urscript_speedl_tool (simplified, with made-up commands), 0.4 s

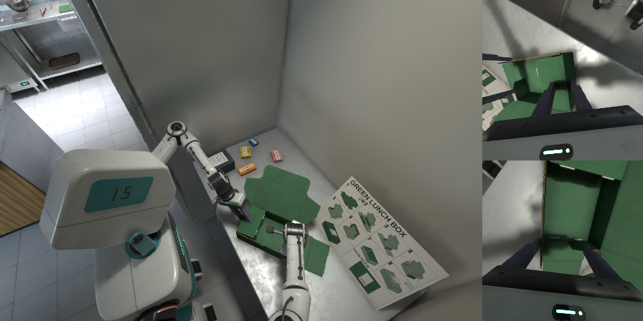R 167 995 322, 10 98 16, 45 -19 87, 110. L -23 985 445, 40 90 -19, -80 44 40, 40. Base. Camera 1066, -3 78 62, 100 4 0

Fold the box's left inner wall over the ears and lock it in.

right: speedl(in_tool([0.001, 0.008, -0.013, 0.00, -0.01, 0.00]), a=5)
right: rq_move(21)
left: speedl(in_tool([-0.003, -0.018, -0.024, 0.14, 0.01, 0.00]), a=5)
left: rq_move(176)
set_base([0.000, 0.000, 0.000])
